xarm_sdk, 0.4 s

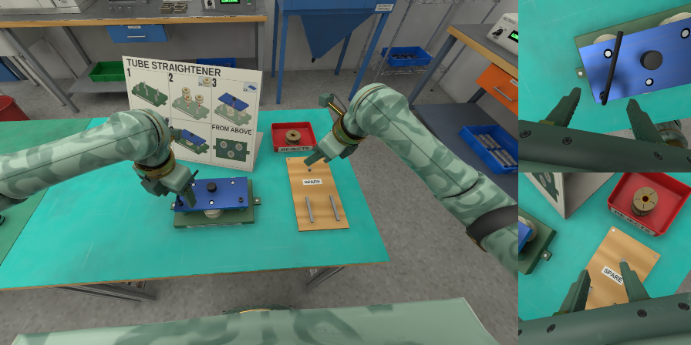R 490 -180 129, 29 28 -92, 70 -71 0, 45. L 401 178 106, 0 1 -100, -46 -89 -1, 70. Base. Head -4 54. Camera 135 -5 555, 59 -4 -81, -7 -100 0
right.set_servo_cartesian([490.3, -179.6, 129.1, 179.8, -23.5, 44.8])
right.set_gripper_position(350)
left.set_servo_cartesian([400.8, 177.6, 106.2, -179.6, 0.4, -27.6])
left.set_gripper_position(538)
base.move(0.0, 0.0, 0.0)
head.move(-3.9, 54.0)

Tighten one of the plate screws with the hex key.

right.set_servo_cartesian([488.8, -179.4, 129.4, 184.5, -21.5, 34.0])
left.set_servo_cartesian([403.5, 121.5, 112.9, -186.0, 0.4, -25.9])
